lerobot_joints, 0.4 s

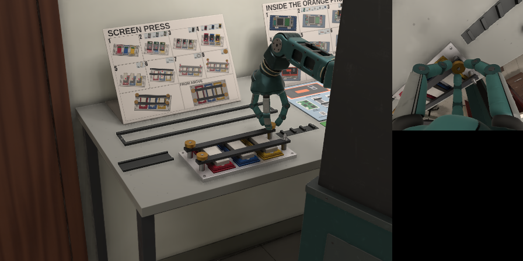R joints -74 28 68 9 -66 162, 203 473 924, 0 -15 -99, 1 -99 15, 28, tips 0 -21 152, 20 12 153, -18 11 151. Torso joints 822. Base. Camera -907 -304 1596, 64 62 -46, 70 -72 1
{"j1.pos": -74.3, "j2.pos": 27.8, "j3.pos": 67.9, "j4.pos": 9.1, "j5.pos": -65.6, "j6.pos": 162.3, "grip.pos": 19, "thumb_x.pos": 0.0, "thumb_y.pos": -21.5, "thumb_z.pos": 151.6, "index_x.pos": 20.4, "index_y.pos": 11.8, "index_z.pos": 153.2, "middle_x.pos": -18.5, "middle_y.pos": 10.7, "middle_z.pos": 151.3, "t1.pos": 822.1, "forward.pos": 0.0, "left.pos": 0.0, "turn_left.pos": 0.0}

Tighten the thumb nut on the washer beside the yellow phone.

{"j1.pos": -70.3, "j2.pos": 28.0, "j3.pos": 66.4, "j4.pos": 29.6, "j5.pos": -74.4, "j6.pos": 121.8, "grip.pos": 27, "thumb_x.pos": 0.0, "thumb_y.pos": -27.3, "thumb_z.pos": 151.7, "index_x.pos": 25.7, "index_y.pos": 14.7, "index_z.pos": 151.8, "middle_x.pos": -23.8, "middle_y.pos": 13.8, "middle_z.pos": 151.4, "t1.pos": 822.0, "forward.pos": 0.0, "left.pos": 0.0, "turn_left.pos": 0.0}
